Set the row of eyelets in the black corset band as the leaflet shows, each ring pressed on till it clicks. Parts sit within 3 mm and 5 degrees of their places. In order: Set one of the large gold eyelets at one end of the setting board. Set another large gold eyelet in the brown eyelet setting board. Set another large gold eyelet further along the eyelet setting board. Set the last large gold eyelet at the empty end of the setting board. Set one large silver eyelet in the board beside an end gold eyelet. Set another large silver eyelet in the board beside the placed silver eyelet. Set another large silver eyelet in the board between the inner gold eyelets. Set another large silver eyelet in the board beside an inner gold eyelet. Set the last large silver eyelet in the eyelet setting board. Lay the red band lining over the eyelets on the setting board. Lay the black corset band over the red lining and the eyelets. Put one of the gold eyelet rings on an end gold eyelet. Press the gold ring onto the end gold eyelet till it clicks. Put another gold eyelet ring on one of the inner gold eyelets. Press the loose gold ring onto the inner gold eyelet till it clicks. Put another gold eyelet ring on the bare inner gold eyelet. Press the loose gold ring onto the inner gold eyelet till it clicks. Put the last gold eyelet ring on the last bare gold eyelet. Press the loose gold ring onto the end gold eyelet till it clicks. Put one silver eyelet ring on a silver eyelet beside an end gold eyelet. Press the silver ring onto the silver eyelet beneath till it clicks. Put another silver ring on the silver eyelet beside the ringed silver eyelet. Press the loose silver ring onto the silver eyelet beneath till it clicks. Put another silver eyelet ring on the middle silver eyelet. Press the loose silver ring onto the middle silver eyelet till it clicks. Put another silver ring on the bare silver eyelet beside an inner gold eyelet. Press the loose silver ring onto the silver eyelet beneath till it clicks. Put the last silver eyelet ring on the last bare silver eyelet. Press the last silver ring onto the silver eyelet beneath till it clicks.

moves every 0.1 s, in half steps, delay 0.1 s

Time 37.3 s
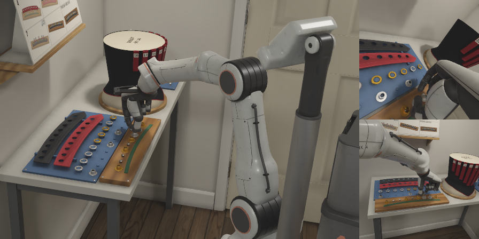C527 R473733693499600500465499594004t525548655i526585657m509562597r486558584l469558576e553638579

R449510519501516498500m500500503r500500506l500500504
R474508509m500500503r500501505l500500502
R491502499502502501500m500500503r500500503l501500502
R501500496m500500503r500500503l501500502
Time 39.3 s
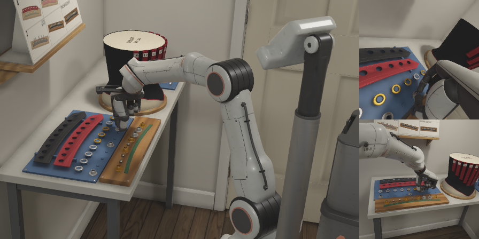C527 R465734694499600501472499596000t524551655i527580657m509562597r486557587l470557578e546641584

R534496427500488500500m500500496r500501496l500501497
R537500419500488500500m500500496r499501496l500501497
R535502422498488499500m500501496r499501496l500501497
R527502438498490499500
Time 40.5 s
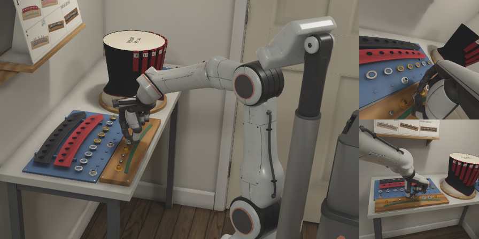C527 R475734671499600501459499591000t524552654i527580657m509564589r485561579l469559572e561634566

R499520497
R501514496
hold
R502502497
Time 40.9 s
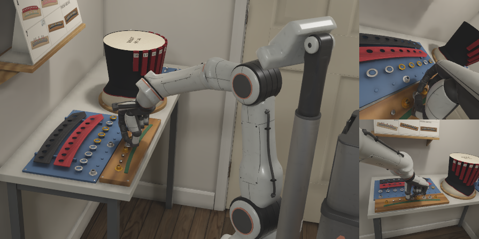C527 R475737672499600501459499591000t525552654i527580657m509564589r485561579l469559572e560634567

R502502497
hold
Rt502512495i501489494
R501500496t500504498i500496498
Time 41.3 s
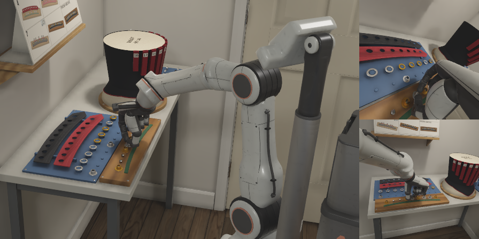C527 R475737672499600501459499591000t525552654i527580657m509564589r485561579l469559572e560634567

R501498496t500499500i500501500
R501496496t500498500
R499494497t500497500i500503500
R497486498t500496500i500505500m500500502r500499501l500499501
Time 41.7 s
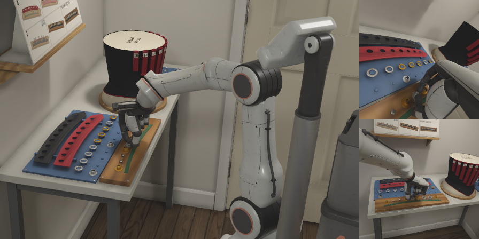C527 R475737671499600501459499591001t525550655i527581657m509564589r485561579l469559572e560634567

R487480498500504500500t500498500i499503500m500499507r500498506l501498505
R460484502500512500500t500498500i499503499m500497510r500498505l501498504
R432494508500520500500m499498510r500498508l501498507
R431506507500520500500m499500508r500500506
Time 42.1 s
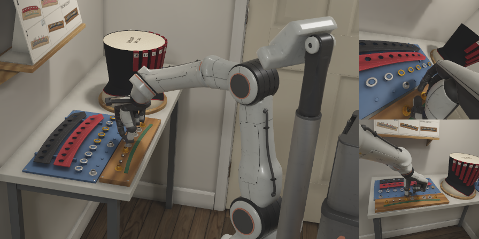C527 R469733673499600500465499594005t525547655i526585657m509561598r485559585l469557576e558635568

R450512503501514498500m500500503r500501505l501500504
R474510499502508501500t500501500m500501503r500500503l501500502
R492504497502502501500t500501500l501500502
Rr500499502l500500502
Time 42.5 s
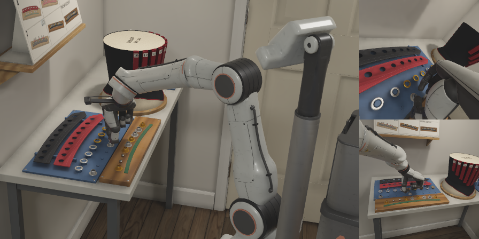C527 R459735674499600500474500597006t525547655i526586656m509562604r486559591l469556582e549637574

Rm500500501r500499502l500500502
R502502497
R502514497r500499501
R501528496t500502500i500497500
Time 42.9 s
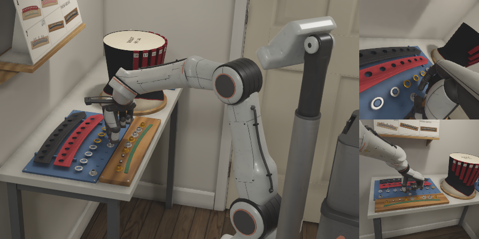C527 R460735674499600501474499596005t525547655i526586656m509562605r486557593l469556584e549637574

R501526496t500505500i500495500
R501514496
Rt499504500i500495500
R501502498t500503500i501495500
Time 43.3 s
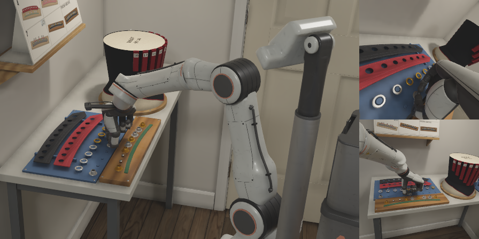C527 R460740674499600500473499596000t525552655i526582657m509562605r486557594l469556584e548638575

Rt500498500i500498500
Rt501504497i501495497m500500498r500500499l501500499
R501500496t502510494i502491494m500500495r500500496l501501496
R501486496t502515492i502487492r500500496
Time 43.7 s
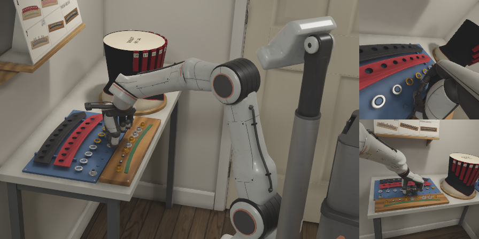C527 R460740674499600500473499596000t524551655i526580657m509562604r486557593l470556583e548638575

R503472492m500500495r500500496l501501496
R511468481500496500500t502516493i503486493m500500496r500500496l501501497
R521474466500492500500m500500496r500501496l501501497
R532484449500490500500t502516492m500500496r500501496l500501497
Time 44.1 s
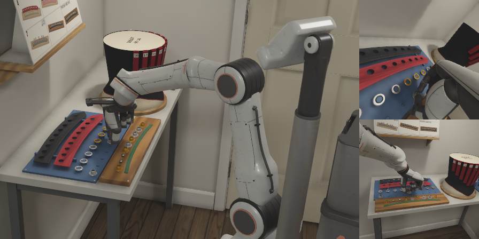C527 R461735672499600500472499596000t525552655i526580657m509562598r486557587l470558578e550637573

R538496436500488500500i502486492m500500496r500501496l500501497
R541502431500488500500m500500496r500501496l500501497
R540502433498488499500m500500496r500501496l500501497
R530502448498490499500
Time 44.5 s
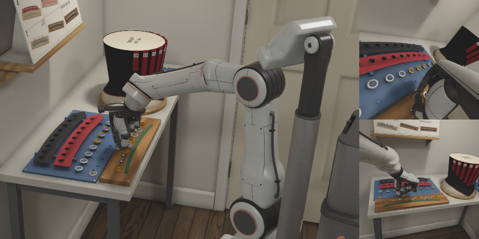C527 R469733659499600501463498593000t525552655i526580657m509562592r486558582l469559574e561634563

R522502464498492499500m500502498r499502498
R511502481
hold
hold
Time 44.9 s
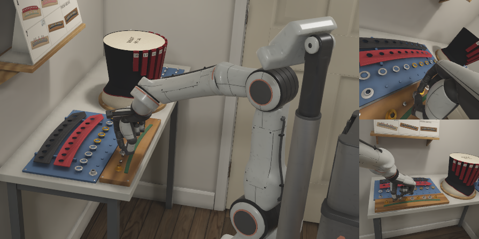C527 R472733653499600501459499591000t525552655i526580657m509564590r486560580l469560573e568633557

hold
R501510496
R501520496
R499520497
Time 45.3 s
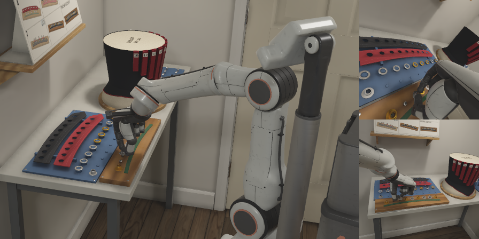C527 R472735653499600500459499591000t525552655i526580657m509564590r486560580l469560573e567633558

R499514497
hold
R501504496
hold
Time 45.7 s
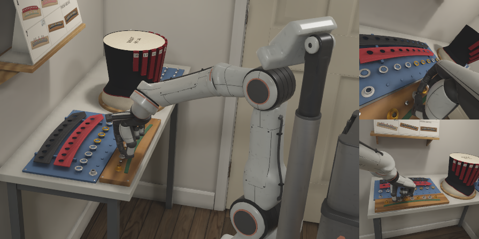C527 R472737653499600500459499591000t525552655i526580657m509564590r486560580l469560573e566633559

hold
R501500496t501511494i502489494r500501499
R501498496t501504498i501496498
Rt500499500i500501500r500499500
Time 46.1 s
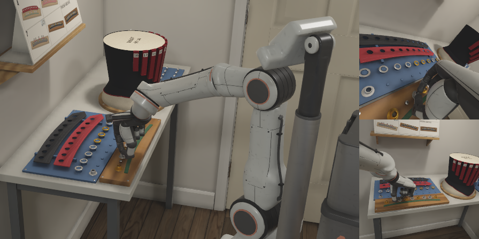C527 R472737653499600500459499591000t524552655i526580657m509564590r486560580l469560573e566633559

R499494494t500498500r500499500
R497486493t500497500i500502500
R493480488t500498500i500502500m500499503r500499502l500499502
R478482471500504500500t500497500i499505500m500499508r500499505l501497504
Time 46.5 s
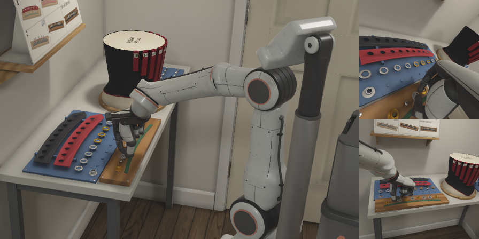C527 R472735652499600501459499591001t524550655i526582657m509564590r486559580l469560573e567633558

R465488452500510500500m500498510r500499505l501496506
R450496438500512500500t500498500m500498507r500499509l501498506
R443500431500512500500m500498505l500500505
R442506428500512500500m500500503r500500506l500501504
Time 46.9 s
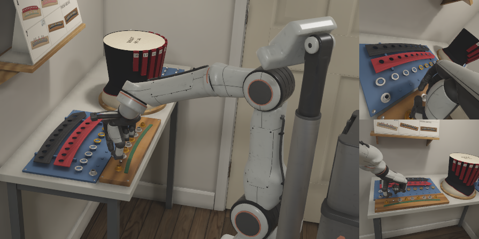C527 R463732642499600501466499594005t524548655i525586657m509561600r486557589l469556580e566633558

R447508431500510500500m500500503r500500503l501500502
R459514446498508499500m500501503r500500502l501500502
R471514464498506499500
R487510479m499501502l500499502
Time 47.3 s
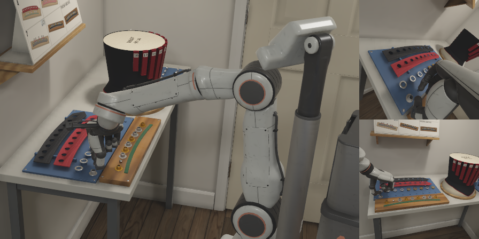C527 R452734630499600501473499596005t524547655i525587657m509561604r486557593l470556583e560634560

hold
hold
R501500498
hold
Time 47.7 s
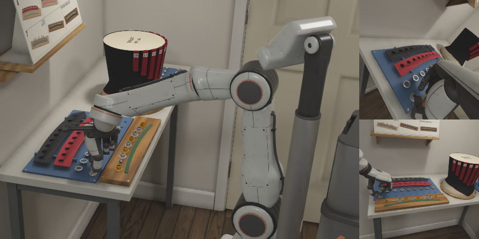C527 R451735629500600501474499596005t524547655i525587657m509561605r486557593l469555585e558634560

hold
R501516496
R501530496t500503500i500496500
R501528496t500505500i501494500
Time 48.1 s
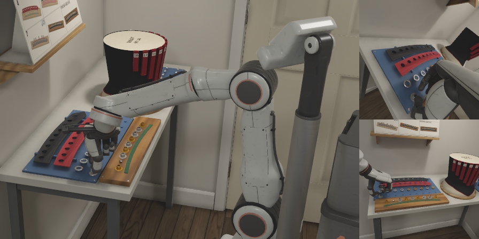C527 R451737629499600500473499596005t524547655i525587657m509561605r486557593l469555585e557634560

R501514496i501494499
Rt500503500i501494499
R502502497t500503500i500494500
Rt500499500i500499500
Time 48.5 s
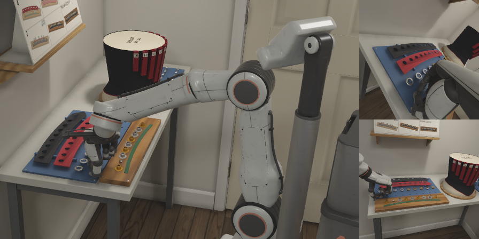C527 R451740629499600500473499596000t524552655i526581657m508561605r486557593l469555585e556634561

Rt501504497i501495496m500501498r500500498l501501498
Rt502510494i502490493m500500496r500500496l501501496
R499488497t502515492i502486492m500500495r500500496
R503474499m500500495r500500496l501501496
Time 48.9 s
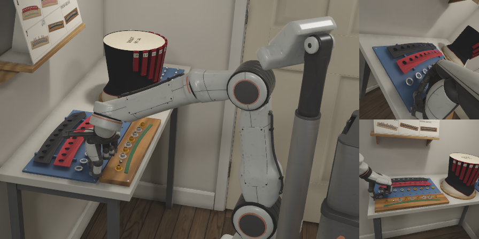C527 R451740629499600500473499596000t524551655i526580657m509562602r486557591l470556582e556634561

R514468507500496500500t502516492i503486492m500500496r500500496l501501496
R531474518500492500500m500500496r500501496
R548486529500490500500m500500496r500501496l500501497
R558496539500488500500m500500496r500501496l500501497
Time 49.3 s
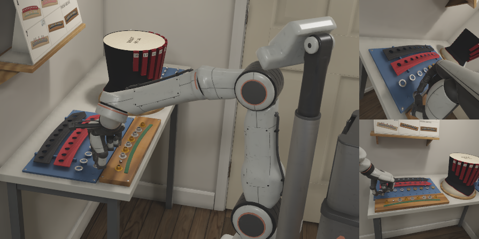C527 R455733632499600500470499595000t524551655i526580657m509562596r486558586l470557577e561634560

R562500541500488500500m500500496r499501496l500501497
R560500540500488500500m500501496r499501497l500501497
R547500531502490501500
R532502521502494501500m500502498r500502498l500501498
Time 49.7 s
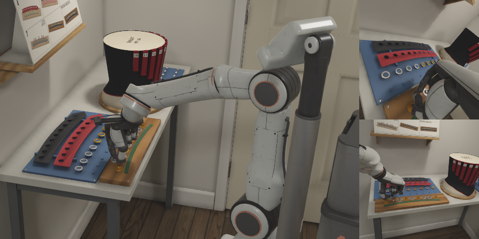C527 R468733641499600500461500592000t524551655i526580657m509562591r486559581l469559574e569633556

R516502508
R506500499501500498500
hold
hold
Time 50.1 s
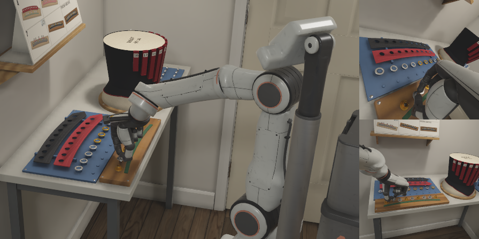C527 R471733643499600500459499591000t524551655i526580657m509564589r486560580l469560572e571633555

R499512497
R499520497
R499520497
R499512497
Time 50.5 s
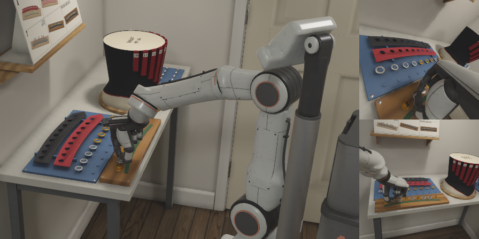C527 R471736643499600500459500591000t524551655i526580657m509564589r486560580l469560572e570633555

hold
hold
hold
Rt501508496i501493496
R502498497t500499500i500499500
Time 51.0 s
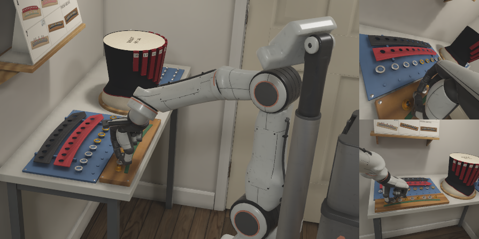C527 R471737643499600500459499591000t524551655i526580657m509564589r486560580l469560572e570633556

Ri500501500
R501496496500498500500
R497486498t500499500i500502500m500500501r500500501l500500501
R492476504500494500500t500494500i499507500m500498507r500500504l501498505
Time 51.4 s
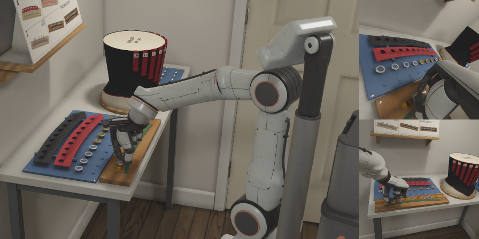C527 R471736643499600500459500591000t524551655i526581657m509564589r486560580l469560572e570633555

R477476516500482500500t500489500i498512500m500499508r500498505l500498504
R458484530500470500500t499485500i497516500m500500509r500497509l501497507
R446492541500464500500t498485503i497515502m500500508r500498507l500500505
R443498546502462501500m500499507r500499506l500501504
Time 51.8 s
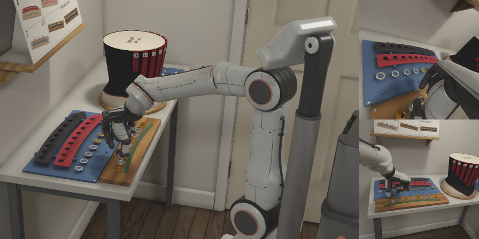C527 R465732649500600500445500583021t524537655i524596657m509563599r486557588l469556579e567633558

R440500547501462503500t499496502l500500502
R437500547501460503500t500499500r500500503l501500502
R437500547501460503500m500500501l501499502
R440500547501462506500
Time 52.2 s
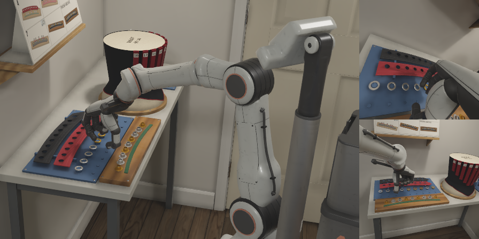C527 R452731660501600500423501564031t522530658i523602659m509562605r486557593l469557583e555635569

R439502548501462506500l500499501
R439504548501462503500l500499501
R439508548501460503500
R444508544499462504500
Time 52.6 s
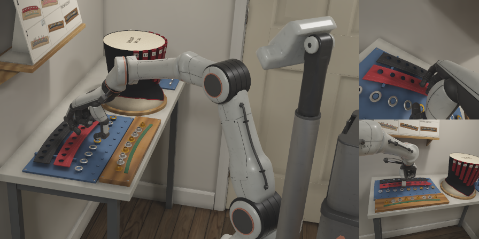C527 R439732671501600500408501539031t523530657i523602659m509562605r486557594l469556584e543641583

R456506533499470504500
R469506521501480503500
R486504507501490503500
R497502501
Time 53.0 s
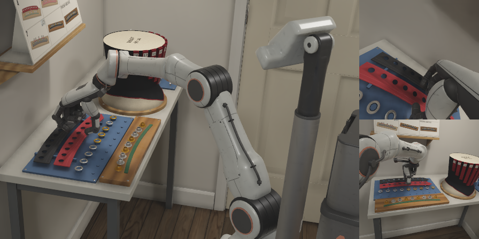C527 R430733678500600500402500519031t523530657i523602659m509562605r486557594l469555584e534651596

hold
hold
R501514496500500500500
R502526497
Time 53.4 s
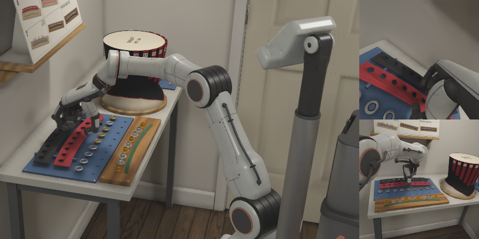C527 R430733679499600500402499519031t523530657i523602659m509562605r486557594l469555584e534651596

R503528495
R503520495t501503497i501497498
R505512496t501505497i501495498
R508506496
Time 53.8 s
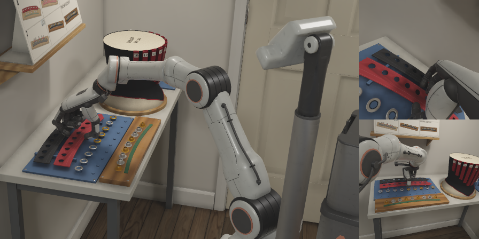C527 R430738679499600500402499519028t523532656i523601657m509562605r486557594l469555584e533652597

Rt500498501i500499499
Rt500502501i501495498m500500498r500500499l501500499
Rt500507499i501491497m500499495r500500496l501501496
R502500497t501511497i502489496
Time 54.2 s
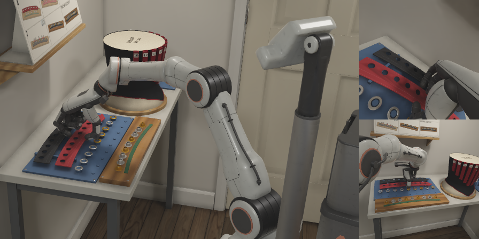C527 R431739678499600500402499519026t523532656i524598656m509562603r486557592l470556583e534652597

R502498497m500500495r500500496l501501496
R502488497t501511496i502489496m500500495r500500496l501501497
R508476496m500500496r500500496l501501497
R523472494t500511497m500500496r500501496l500501497
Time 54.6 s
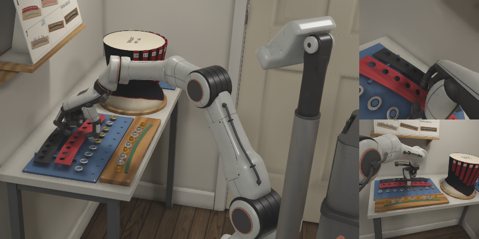C527 R431737678499600500402499519026t524533656i524598656m509561597r486557587l470557578e534651597

R542478492m500500496r499501496l500501497
R562490491m500500496r499501496l500501497
R578498487m500501497r499501497l500501497
R584500486
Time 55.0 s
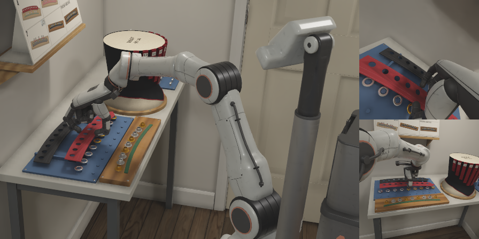C527 R442733677499600501402499519026t524533656i524598656m509561592r486558582l470559574e539647593

R587500486m500502498r500502498
R588502487
R587502486
R584504486
